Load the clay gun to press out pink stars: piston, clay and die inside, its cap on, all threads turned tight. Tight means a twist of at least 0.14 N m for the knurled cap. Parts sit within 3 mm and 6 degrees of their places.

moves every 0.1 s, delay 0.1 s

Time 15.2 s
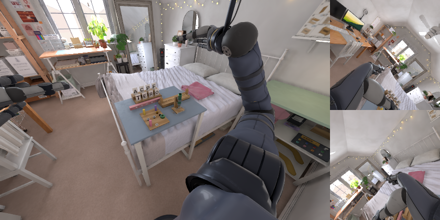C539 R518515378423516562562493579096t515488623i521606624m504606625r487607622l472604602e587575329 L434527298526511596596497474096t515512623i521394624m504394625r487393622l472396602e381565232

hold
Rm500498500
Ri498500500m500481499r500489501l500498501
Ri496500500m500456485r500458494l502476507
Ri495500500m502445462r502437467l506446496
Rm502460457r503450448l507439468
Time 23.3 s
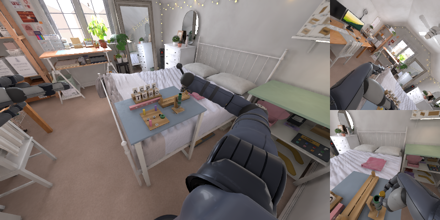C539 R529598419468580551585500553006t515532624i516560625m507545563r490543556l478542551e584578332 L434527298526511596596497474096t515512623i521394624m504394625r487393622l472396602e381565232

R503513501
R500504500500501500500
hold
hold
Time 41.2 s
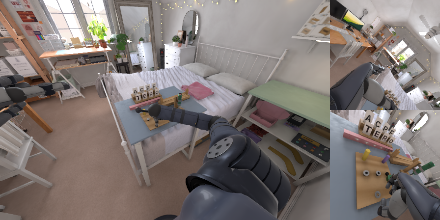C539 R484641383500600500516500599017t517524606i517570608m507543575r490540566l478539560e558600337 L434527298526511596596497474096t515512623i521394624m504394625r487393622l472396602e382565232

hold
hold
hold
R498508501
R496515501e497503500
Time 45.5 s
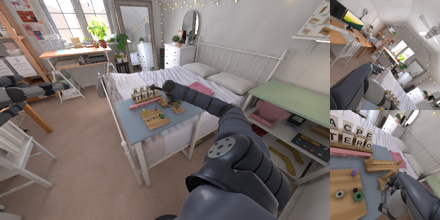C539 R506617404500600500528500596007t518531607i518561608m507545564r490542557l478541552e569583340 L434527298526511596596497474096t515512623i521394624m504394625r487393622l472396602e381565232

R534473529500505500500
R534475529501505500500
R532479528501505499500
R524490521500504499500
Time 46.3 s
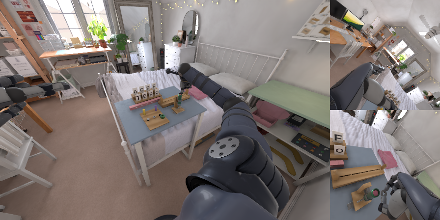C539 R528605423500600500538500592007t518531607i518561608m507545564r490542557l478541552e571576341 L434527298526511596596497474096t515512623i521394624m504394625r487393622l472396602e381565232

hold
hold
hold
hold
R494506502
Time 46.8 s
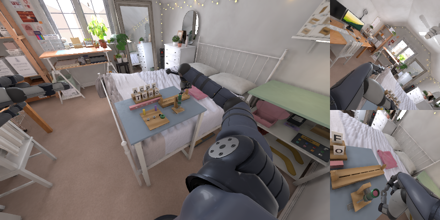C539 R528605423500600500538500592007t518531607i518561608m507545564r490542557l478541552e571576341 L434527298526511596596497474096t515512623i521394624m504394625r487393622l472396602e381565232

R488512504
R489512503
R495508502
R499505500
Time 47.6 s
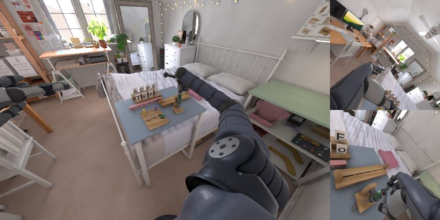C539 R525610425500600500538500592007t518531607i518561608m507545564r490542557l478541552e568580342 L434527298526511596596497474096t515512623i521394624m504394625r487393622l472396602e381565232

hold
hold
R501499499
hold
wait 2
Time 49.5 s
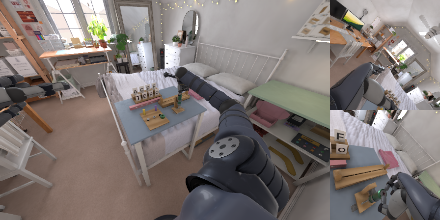C539 R525610425500600500538500592010t518529607i518563608m507545564r490542557l478541552e568579342 L434527298526511596596497474096t515512623i521394624m504394625r487393622l472396602e381565232

Rm500500506r500499506l501498505
Rm499500506
R500496500t500498499i500502500m499500505r500499503l500499502
R500488500r500500502l500500502
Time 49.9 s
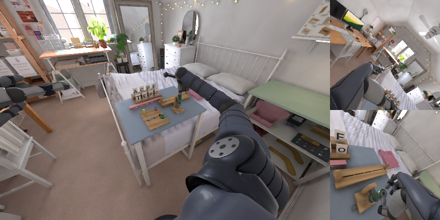C539 R525610425500600500538500592014t517526607i517567608m507544570r490540562l479540556e568579342 L434527298526511596596497474096t515512623i521394624m504394625r487393622l472396602e381565232

R500482499m500500502r500500502
R500479499m500500501
R500483500r500500502l501500501
R500492500
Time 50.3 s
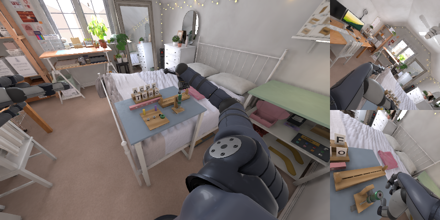C539 R525603424500600500538500592017t517525606i517569608m506544574r490540565l478540558e567578343 L434527298526511596596497474096t515512623i521394624m504394625r487393622l472396602e381565232

hold
Rl500499501
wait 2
Rt500499501i500501502
Rt500494509i498508511
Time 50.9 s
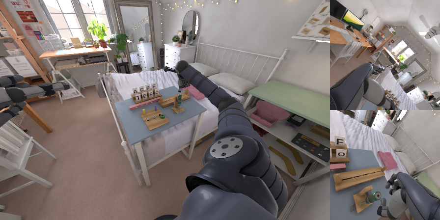C539 R525601424500600500538500592017t517525606i517569608m506544574r490540566l479539560e567578343 L434527298526511596596497474096t515512623i521394624m504394625r487393622l472396602e381565232

Rt501481517i497522517
Rt499472516i499529513
Rt498471507i500522505
Ri501513499
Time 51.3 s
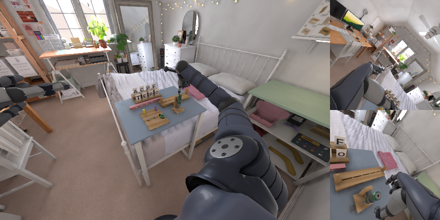C539 R525602424500600500538500592055t517501625i515597625m506544574r490540566l479539560e567578343 L434527298526511596596497474096t515512623i521394624m504394625r487393622l472396602e381565232

Rt498492498
Rt499497499
hold
R499499499t500509501i500496501
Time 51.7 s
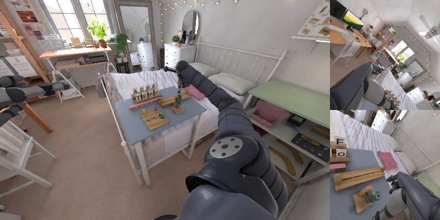C539 R525602424500600500538500592071t515488623i515605624m506544574r490540566l479539560e567578343 L434527298526511596596497474096t515512623i521394624m504394625r487393622l472396602e381565232

R491495493500499500500t500517501i500488501
R481493487500498500500t500516501i500488501
R471500480500497500500t500513500i500490499
R465509475499496500500t500513500i500490499e492507502
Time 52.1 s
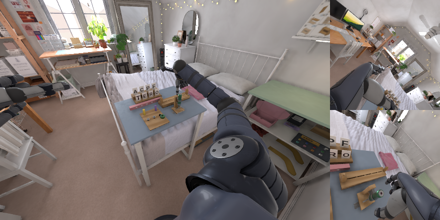C539 R519600421500600501537500593048t515504624i515592626m506544574r490540566l479539560e566578344 L434527298526511596596497474096t515512623i521394624m504394625r487393622l472396602e381565232

R463516474499496500500t500507500i500488500e491508502
R464518475500497500500t500506500i500493500e489512501
R466523476500497500500i500494500
R469528478500496500500t500503500r500500499l500500499
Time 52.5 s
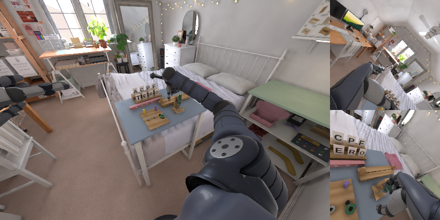C539 R503607409500600500531500595033t515514624i515581625m506544574r490540566l479539560e562582344 L434527298526511596596497474096t515512623i521394624m504394625r487393622l472396602e381565232

R475534482t500501500r500501500l500501500
R482540487t500502500i500497500
R490544493499499500500t500499500i500500501
R496543497t500499500
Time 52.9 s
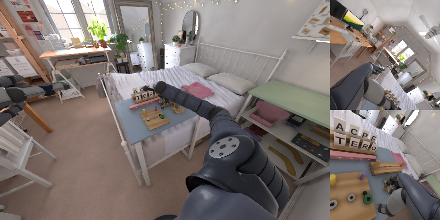C539 R494623403500600500529500596029t515516624i515577625m506544574r490541566l478539560e558590343 L434527298526511596596497474096t515512623i521394624m504394625r487393622l472396602e382565232

R498534498t500499500i500501500r500499500
R499522499
R500511500
hold
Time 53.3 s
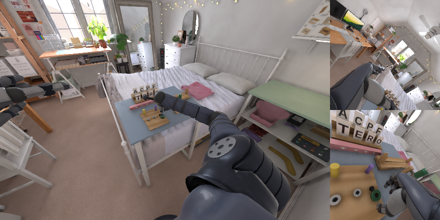C539 R493636402500600499528500596030t515515624i515578625m506544574r490540566l478540560e557595340 L434527298526511596596497474096t515512623i521394624m504394625r487393622l472396602e381565232

hold
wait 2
R498508500
R496516501
R496516501
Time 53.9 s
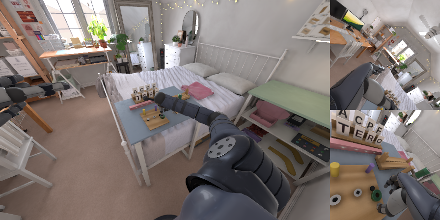C539 R493637402500600500528500596030t515515624i515578625m506544574r490540566l478540560e557596340 L434527298526511596596497474096t515512623i521394624m504394625r487393622l472396602e381565232

R498510501t500504500i500496500
R499507500t500505500i500495500
R499505501t500505500i500495500
R499503501t500504500i500495500
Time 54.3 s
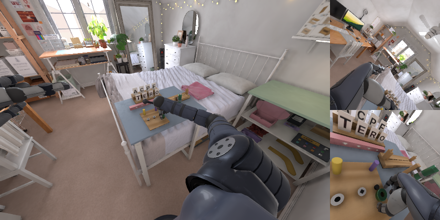C539 R492643402500600499528501596026t515518624i515575625m506544574r490540566l478540560e556598339 L434527298526511596596497474096t515512623i521394624m504394625r487393622l472396602e381565232

R499501500t500504500i500495500
Rt500504500i500495500
Rt500504500i500495500
Rt500499500i500494500
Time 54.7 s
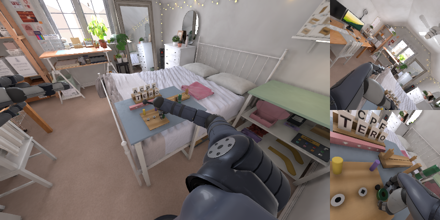C539 R491644403500600500528500596020t515523624i515571626m506544574r490540566l478540560e555599339 L434527298526511596596497474096t515512623i521394624m504394625r487393622l472396602e381565232

Rt500504499i500494499
R500500500t500509498i501490497m500500498r500500497l501500498
R500494500t501514497i502487496m500500497
R501484500m500500497r500500497l501500497e503492504
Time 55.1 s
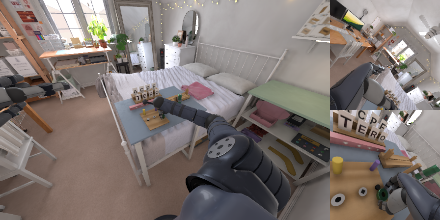C539 R491643403500600499528500596018t515523624i515569625m506544573r490540565l479540559e555599339 L434527298526511596596497474096t515512623i521394624m504394625r487393622l472396602e381565232

R502470501t501514497i501488497m500500497r500500497e504487506
R502459501500499500500m500500497r500500497l501500498e503485507
R504451502m500500497r500500497l500500498e503483507
R508450504500499500500e504482507
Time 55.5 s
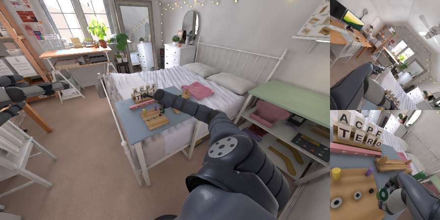C539 R492629403500600500527500596017t515524624i515568625m506544569r490540561l479540556e556594341 L434527298526511596596497474096t515512623i521394624m504394625r487393622l472396602e381565232

R517454509500498500500m500500497r500501497l500500498e509480505
R525459514500497500500e515478503
R533466519500497500500m500500497r500501498l500501498
R539473521499496500500
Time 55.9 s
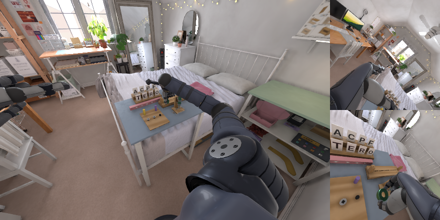C539 R500610408500600500524500597017t515524624i515568625m506544565r490540558l479540554e561585344 L434527298526511596596497474096t515512623i521394624m504394625r487393622l472396602e382565232

R542477522500496500500m500501498r500501498l500501498
R542480523500496500500
R542482524500495500500
R540486522500495500500r499502499l500501499
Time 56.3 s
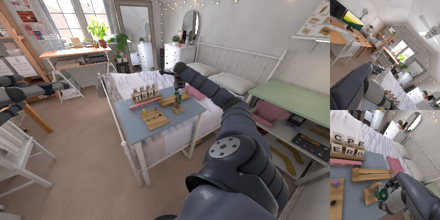C539 R518600418500600499518501598018t515524624i515568625m506545563r490541556l478541552e570576342 L434527298526511596596497474096t515512623i521394624m504394625r487393622l472396602e381565232

R530496516501497500500
R518505509501498500500
R507506504
hold
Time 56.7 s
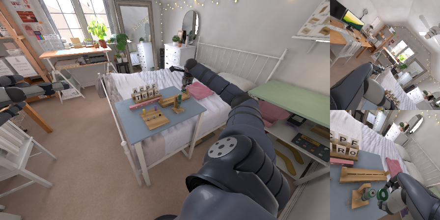C539 R530599424500600500513500599018t515524624i515568625m506545563r490543556l478542551e576570339 L434527298526511596596497474096t515512623i521394624m504394625r487393622l472396602e381565232

hold
hold
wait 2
R500500500
hold
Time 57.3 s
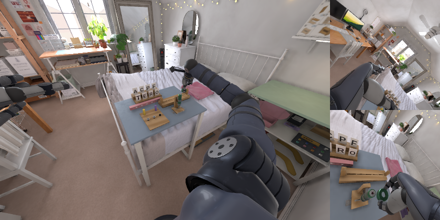C539 R530600424500600500513500599018t515524624i515568625m506545563r490543556l478542551e577570339 L434527298526511596596497474096t515512623i521394624m504394625r487393622l472396602e381565232

hold
R493505500
R486510501
R485511502
R488510501
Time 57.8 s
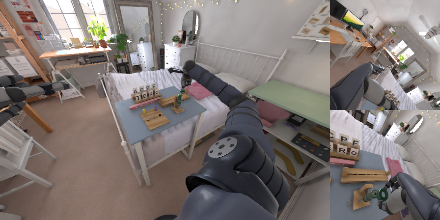C539 R527602424500600500513500599018t515524624i515568625m506545563r490543556l478542551e574573340 L434527298526511596596497474096t515512623i521394624m504394625r487393622l472396602e381565232

R494509500
R499508500500503500500
R500505500500518500500
R500502500500533500500
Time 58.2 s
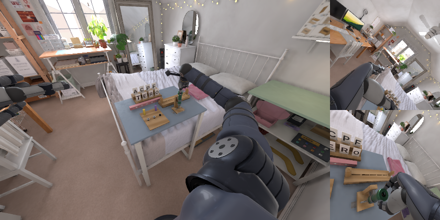C539 R524606425500600500515500599018t515524624i515568625m506545563r490543556l478542551e572576341 L434527298526511596596497474096t515512623i521394624m504394625r487393622l472396602e381565232

R499501500500543500500
R499500500500548500500
R499500500500549500500
R499500500500546499500
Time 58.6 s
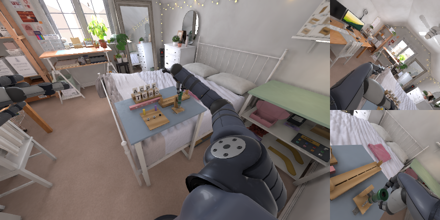C539 R524606425499600500567501574018t514524624i515569625m506545563r490543556l478542551e557582346 L434527298526511596596497474096t515512623i521394624m504394625r487393622l472396602e382565232

R499500500500529499500
R499500500500510499500
hold
hold
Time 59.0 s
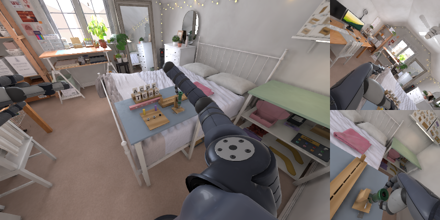C539 R524607425500600500592500538017t513525624i515569625m506545563r490543556l478542551e543582350 L434527298526511596596497474096t515512623i521394624m504394625r487393622l472396602e382565232

R500500500
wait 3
Rt502506499i501493499
Rt500501500i500500501
Rt500498500i500501500
Rt500497500i500502500
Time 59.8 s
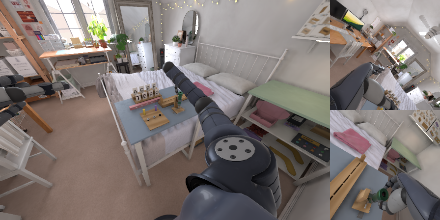C539 R524606425500600500592500539019t513523624i515571626m506545563r490543556l478542551e542581350 L434527298526511596596497474096t515512623i521394624m504394625r487393622l472396602e381565232

Rt500496500i500503499
hold
Rm500499503r500499502l500499501
Rt501499500m500499506r501497503l501497503
R497500498t501496500i500504500m500500506r500498506l500499504e501497501
